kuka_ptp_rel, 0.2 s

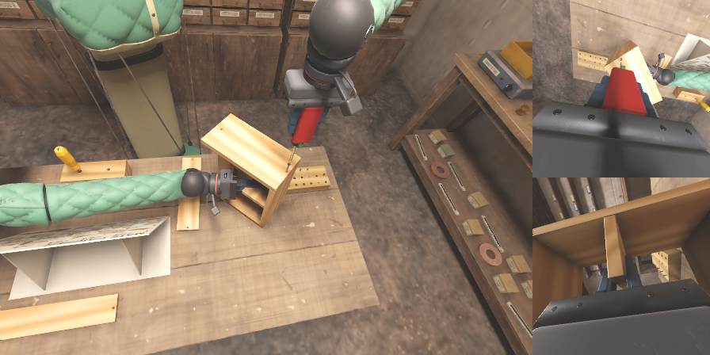R joints 52 34 -99 105 -74 -31 38, 676 107 158, 58 81 0, 0 0 -100, 15. L joints 87 43 -80 111 -90 98 43, 727 140 473, 0 0 -100, -42 -91 0, 42. Torso joints 886. Base. Camera 950 -182 868, -35 39 -85, 58 80 13

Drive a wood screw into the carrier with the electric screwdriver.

R: GRIP(0.0)
L: PTP_REL {A1 -0.64, A2 0.03, A3 -0.30, A4 0.05, A5 -0.69, A6 -0.52, A7 -0.05}
L: GRIP(32.0)
